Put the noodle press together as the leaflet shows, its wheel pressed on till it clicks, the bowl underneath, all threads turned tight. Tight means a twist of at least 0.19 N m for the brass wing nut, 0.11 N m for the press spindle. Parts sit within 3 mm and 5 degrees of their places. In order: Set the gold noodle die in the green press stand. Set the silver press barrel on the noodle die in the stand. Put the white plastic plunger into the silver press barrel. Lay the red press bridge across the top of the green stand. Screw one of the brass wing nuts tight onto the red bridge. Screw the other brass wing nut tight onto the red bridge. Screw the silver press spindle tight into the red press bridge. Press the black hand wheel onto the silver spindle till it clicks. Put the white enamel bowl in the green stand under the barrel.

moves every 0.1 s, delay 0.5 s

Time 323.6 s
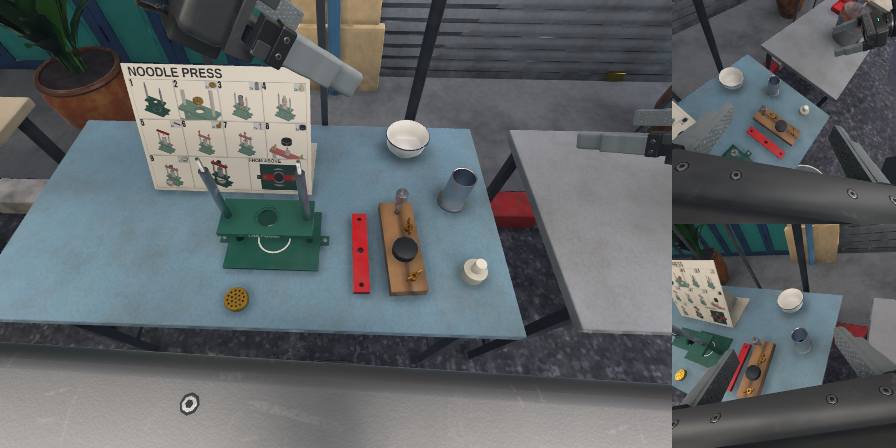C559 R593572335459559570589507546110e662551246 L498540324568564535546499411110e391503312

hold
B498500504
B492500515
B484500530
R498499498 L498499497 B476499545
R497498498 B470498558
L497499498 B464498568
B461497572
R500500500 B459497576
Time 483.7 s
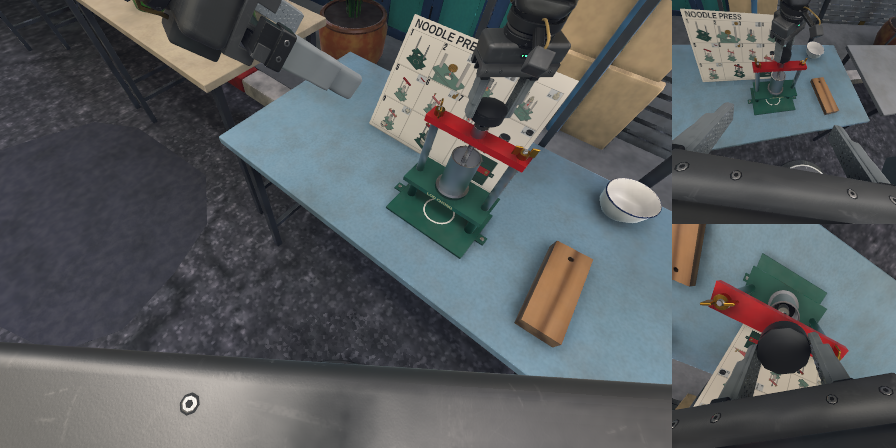C559 R566590363500600500400500499055e601505314 L498540324568564535547499411110e391503312

R500506500
R500504500
hold
hold
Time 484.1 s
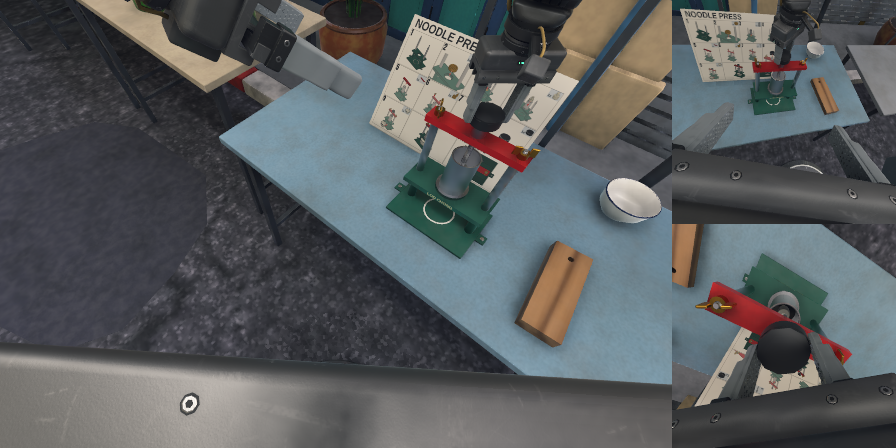C559 R566592363500600500400500499055e602506315 L498540324568564535547499411110e391503312

R500504500
R500507500
R500509500
R500512500
R500514500
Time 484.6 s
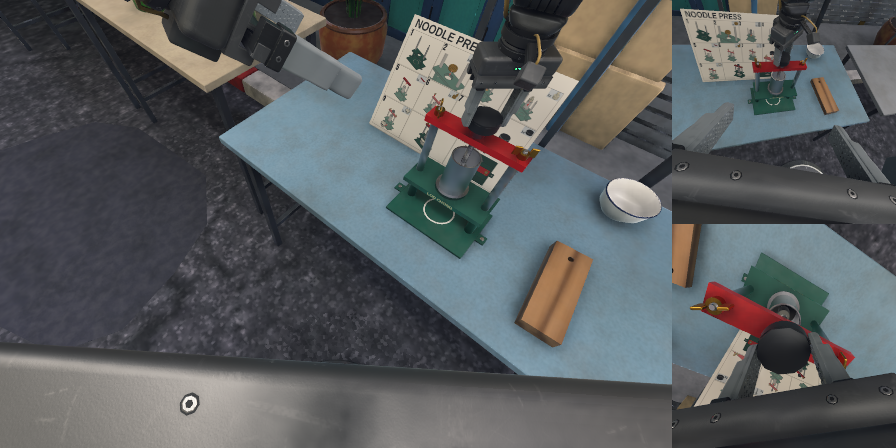C559 R566594363500600500400500499055e602508315 L498540324568564535547499411110e391503312

R500515500
hold
R500513500
R500508500
R500503500
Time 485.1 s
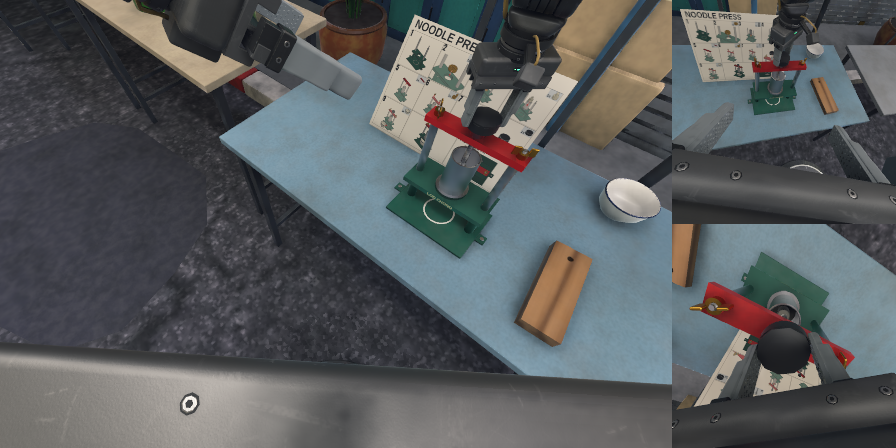C559 R566595364500600501400500499055e602508316 L498540324568564535546499411110e391504313

R500499500
R500497500
hold
hold
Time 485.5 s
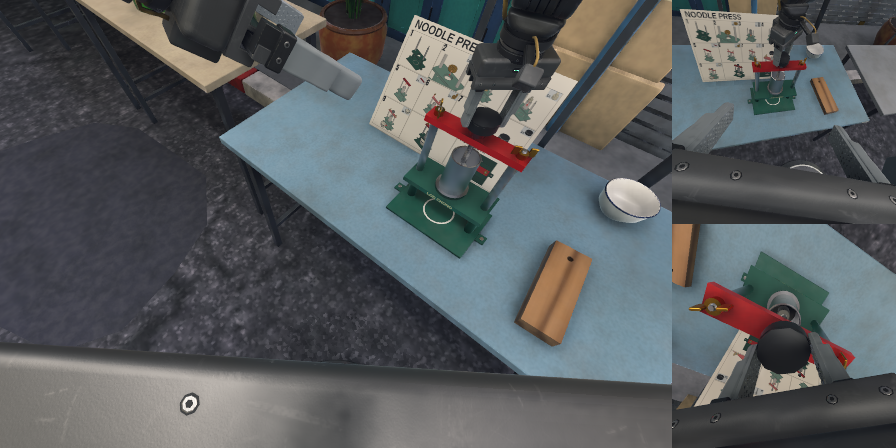C559 R566595364500600501400500499055e602508316 L498540324568564535546499411110e391504313

hold
R500499499500500500500
hold
hold
hold
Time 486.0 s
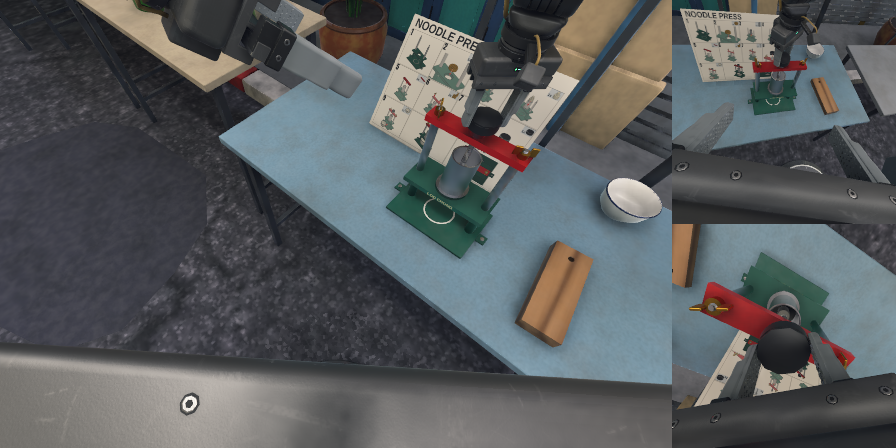C559 R566594363500600501400500499055e602508315 L498540324568564535547499411110e391503312

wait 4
R500500499500500500521
hold
hold
hold
R500497500
R500485501499500500500
R502473501
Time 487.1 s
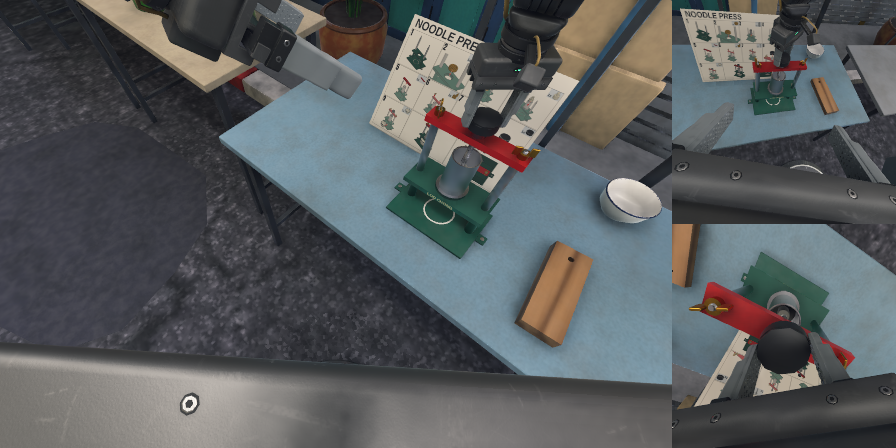C559 R566595363500600501400500499059e603508315 L498540324568564535546499411110e391503312

R509468500
R521473499500500500460
R538482499
R551492499e524495484
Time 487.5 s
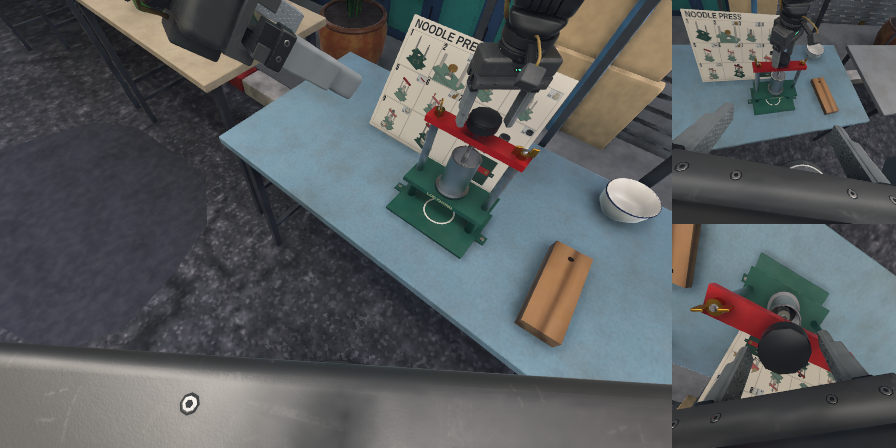C559 R566593363500600500400500499076e602507315 L498540324568564535546499411110e391503312

R560502498e529500483
R561510496
R559516495
R557521495502499499500
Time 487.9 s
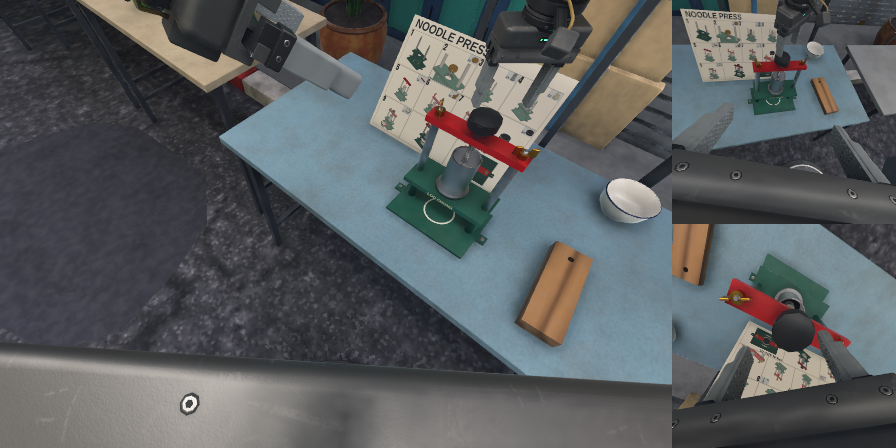C559 R571583363500600500400500499075e603503312 L498540324568564535546499411110e392503312

R555525496506496499500
R552526497511494498500
R545524499515492497500
R538522499517492495500e543528467
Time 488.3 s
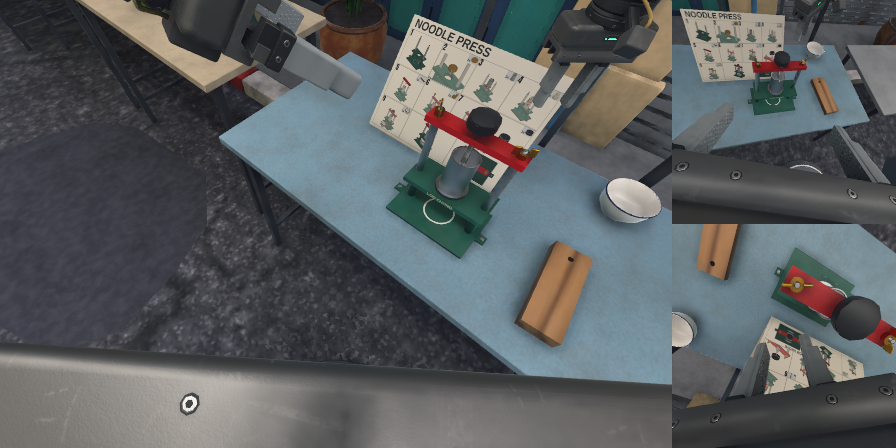C559 R592584363500600500400500499036e613503306 L498540324568564535546499411110e391503312

R534520500518492492500e540531467
R533521500517493490500e536535469
R536523500513492488500e528533475
R540527497508491487500e522534480
